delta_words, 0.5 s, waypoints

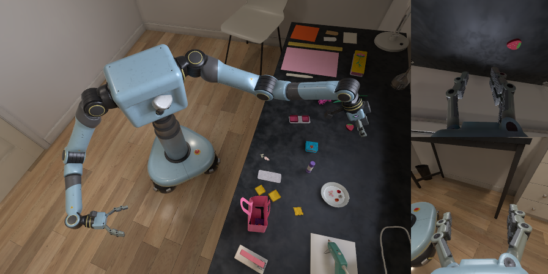R -518 1106 280, 95 30 5, 8 -8 -99, 104. L 546 860 553, 51 84 -21, 26 8 96, 47. Camera 1724, -10 83 55, 99 12 0

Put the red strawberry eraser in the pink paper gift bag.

R right 0 L right 23 down 52 away 82 tipaway 11 ccw 5 tipleft 2
